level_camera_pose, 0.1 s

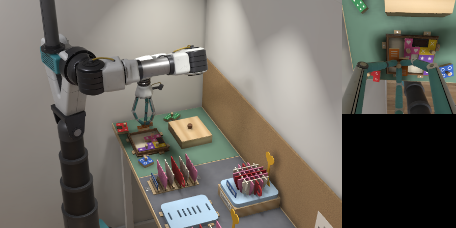R -121 1280 1984, 0 100 1, -14 1 -99, 8, tips 0 -11 198, 9 5 199, -9 5 198. Base. Camera 1375, 0 53 85, 100 0 0
R470820746500600501486501401008t500500500i500500500m500500500 B500500500

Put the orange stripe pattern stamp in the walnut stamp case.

R469823730500600500485500401000t500508497i488493495m512493495
